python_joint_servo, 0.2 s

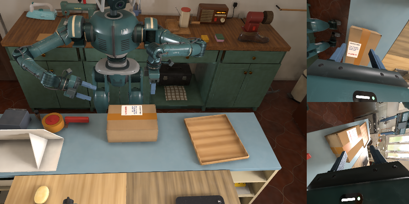R joints 64 59 -65 107 131 -54 29, 438 -102 238, 0 90 -43, 0 43 90, 70. L joints 99 48 -80 106 100 -104 -29, 432 207 278, 1 0 -100, 100 2 1, 70. Torso joints 455. Base. Camera 1345 111 1056, -71 8 -69, 6 100 6
right.servo_j([1.124, 1.029, -1.140, 1.868, 2.280, -0.949, 0.509])
right.gripper.move(0.070)
left.servo_j([1.728, 0.844, -1.392, 1.857, 1.749, -1.815, -0.506])
left.gripper.move(0.070)
torso.move(0.455)
base.move(0.000, 0.000, 0.000)

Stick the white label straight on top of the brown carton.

finish()
